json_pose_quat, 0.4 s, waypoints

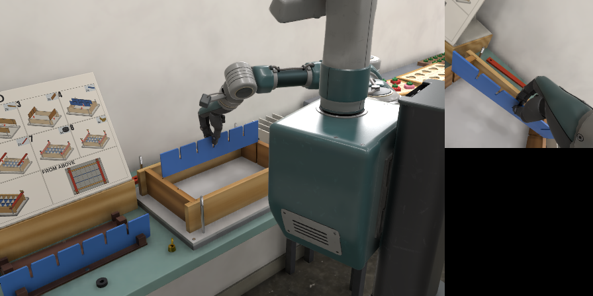R 531 -212 135, 3 -6 -100, 99 -12 3, 0, tips 14 39 124, 19 54 124, 5 53 125, -10 40 66, -21 39 59. Base. Camera -253 630 660, 60 -67 -43, -76 -65 -3
{"arm": {"position": [0.531, -0.212, 0.135], "rotation": [0.030, 0.748, 0.663, -0.010], "gripper": 0.000, "thumb": [0.014, 0.039, 0.124], "index": [0.019, 0.054, 0.124], "middle": [0.005, 0.053, 0.125], "ring": [-0.010, 0.040, 0.066], "little": [-0.021, 0.039, 0.059]}, "base": [0.000, 0.000, 0.000]}

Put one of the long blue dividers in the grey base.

{"arm": {"position": [0.532, -0.212, 0.127], "rotation": [0.030, 0.749, 0.662, -0.010], "thumb": [0.015, 0.052, 0.119], "index": [0.019, 0.046, 0.121], "middle": [0.005, 0.049, 0.123], "little": [-0.021, 0.040, 0.059]}, "base": [0.001, 0.000, 0.000]}
